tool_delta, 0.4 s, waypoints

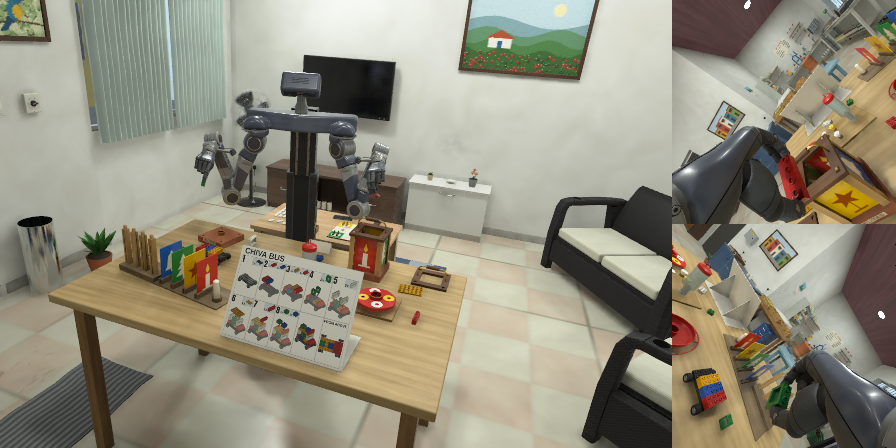R -541 596 1938, -18 88 -44, 21 -40 -89, 15, tips 15 26 124, 15 67 125, 6 45 63, -10 43 55, -22 42 51. L 201 586 1884, 11 88 -47, 34 41 84, 59, tips 15 -3 125, 23 -77 126, 6 -77 125, -10 -43 56, -22 -41 51. Base. Camera 906, 2 37 93, 100 -6 0

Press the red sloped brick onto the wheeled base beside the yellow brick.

R500500499500500500485t501518495i503482495m500500500r500500500l500500500 L500501499500500500485t501482500i499511498m500507498r500501500l501501501 B501436508
